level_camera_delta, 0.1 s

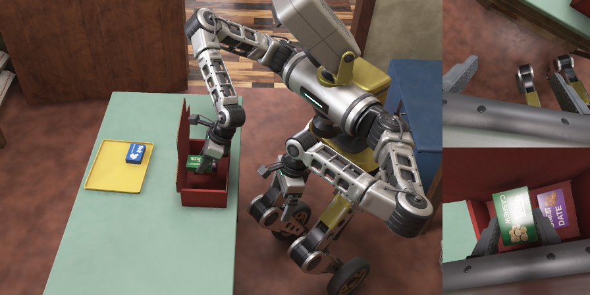R -67 1078 1010, -42 91 4, 9 0 100, 49. L 152 1059 849, -17 99 -3, -14 0 99, 110. Base. Camera 1190, -1 71 70, 100 1 0

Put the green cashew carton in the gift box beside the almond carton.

R505499489500497500498 L504501498500498500500 B500500492
